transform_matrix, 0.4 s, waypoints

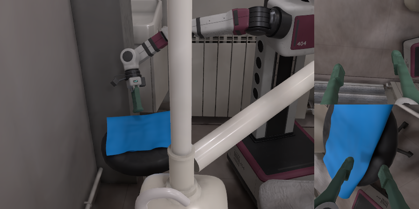R 41 -693 609, 57 -2 -82, -82 -5 -57, 55. L 411 569 704, 0 0 -100, 0 -100 0, 100. Camera 1366 -892 1446, -83 18 -52, 23 97 -4
right matrix: 0.031 -0.821 0.570 0.041 -0.999 -0.049 -0.016 -0.693 0.041 -0.569 -0.821 0.609; gripper: 0.055
left matrix: 1.000 0.000 0.000 0.411 0.000 -1.000 0.001 0.569 0.000 -0.001 -1.000 0.704; gripper: 0.100

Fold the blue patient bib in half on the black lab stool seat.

right matrix: 0.010 -0.925 0.380 0.064 -0.999 0.003 0.033 -0.694 -0.032 -0.380 -0.924 0.629; gripper: 0.100
left matrix: 1.000 0.000 0.000 0.411 0.000 -1.000 0.000 0.569 0.000 0.000 -1.000 0.704
